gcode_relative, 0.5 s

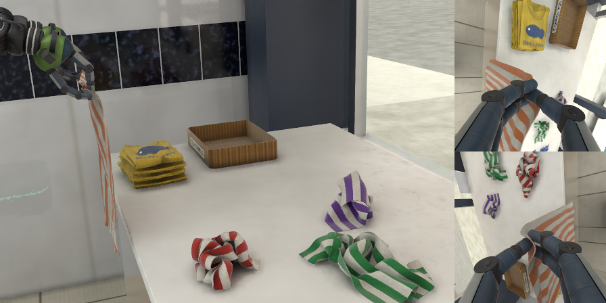R 424 -133 387, 56 -11 -82, -82 5 -57, 0, tips 0 -5 146, 12 5 148, -12 5 147. L 421 131 387, 55 12 -82, 82 7 56, 0, tips 0 2 144, 12 1 146, -12 -4 148. Base. Camera 343 -1486 644, 28 91 -30, 95 -30 -5

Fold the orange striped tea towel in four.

T1 G91 G1 X4.4 Y-0.4 Z-52.5 A2.1 B2.3 C-0.4 S0.0
T2 G91 G1 X3.5 Y-0.8 Z-53.4 A-1.8 B2.0 C0.6 S0.0
